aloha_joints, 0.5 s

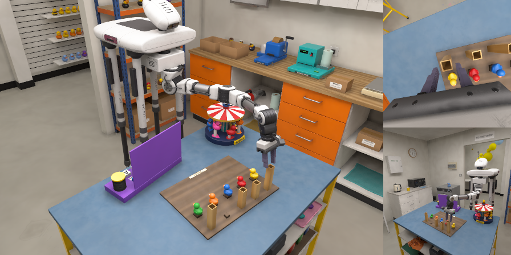R joints -17 93 82 44 -82 -87 -22, 972 -69 1007, 20 -2 -98, -9 -100 0, 42. Torso joints 671. Base. Camera 1500 -1070 1846, -61 60 -52, 70 72 0
[-0.290, 1.629, 1.428, 0.772, -1.429, -1.522, -0.384, 0.38, 0.671, 0.000, 0.000, 0.000]

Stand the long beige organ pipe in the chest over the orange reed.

[-0.275, 1.581, 1.429, 0.742, -1.403, -1.478, -0.367, 0.17, 0.670, 0.000, 0.000, 0.000]
